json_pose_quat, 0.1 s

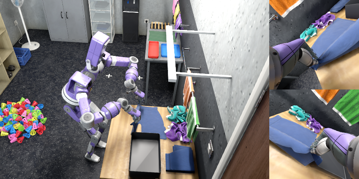R 519 -169 942, 0 0 -100, 97 24 0, 0, tips 14 38 125, 22 51 126, 3 51 125, -12 47 122. L 473 97 879, 0 0 -100, -99 -11 0, 0, tips 15 -35 125, 21 -50 126, 2 -49 125, -13 -47 122. Base. Camera 888 -1407 2391, -22 72 -66, 95 31 2
{"right": {"position": [0.519, -0.169, 0.942], "rotation": [0.000, 0.618, 0.786, 0.000], "gripper": 0.000, "thumb": [0.014, 0.038, 0.125], "index": [0.022, 0.051, 0.126], "middle": [0.003, 0.051, 0.125], "ring": [-0.012, 0.047, 0.122]}, "left": {"position": [0.473, 0.097, 0.879], "rotation": [0.000, -0.744, 0.669, 0.000], "gripper": 0.000, "thumb": [0.015, -0.035, 0.125], "index": [0.021, -0.050, 0.126], "middle": [0.002, -0.049, 0.125], "ring": [-0.013, -0.047, 0.122]}, "base": [0.000, 0.000, 0.000]}

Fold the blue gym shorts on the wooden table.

{"right": {"position": [0.542, -0.164, 0.959], "rotation": [0.001, 0.619, 0.786, 0.001], "thumb": [0.020, 0.076, 0.104], "index": [0.018, 0.028, 0.114], "middle": [0.005, 0.041, 0.120]}, "left": {"position": [0.486, 0.101, 0.886], "rotation": [0.000, -0.751, 0.661, 0.000], "thumb": [0.020, -0.074, 0.105], "index": [0.018, -0.028, 0.114], "middle": [0.005, -0.040, 0.119]}}
